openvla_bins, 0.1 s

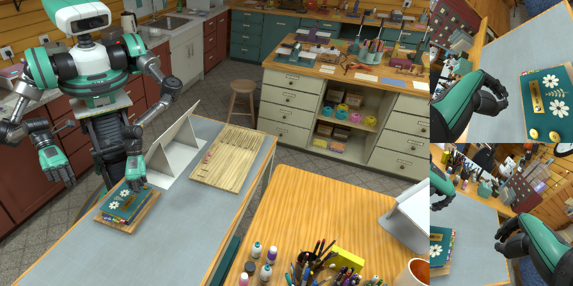R -502 135 957, 14 89 43, 64 25 -72, 4, tips 15 37 124, 23 56 126, 6 56 126, -10 40 66, -21 39 60. L -306 173 1093, 7 73 68, -5 -68 73, 4, tips 15 -37 124, 24 -54 125, 6 -58 125, -10 -43 56, -22 -42 51. Base. Camera 977, 1 -79 -61

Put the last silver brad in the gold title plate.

128 128 128 128 128 128 10 128 128 128 128 128 128 128 128 128 128 128 128 128 128 128 116 142 130 125 126 131 0 128 128 128 128 128 128 128 128 128 128 128 128 128 128 128 128 128 128
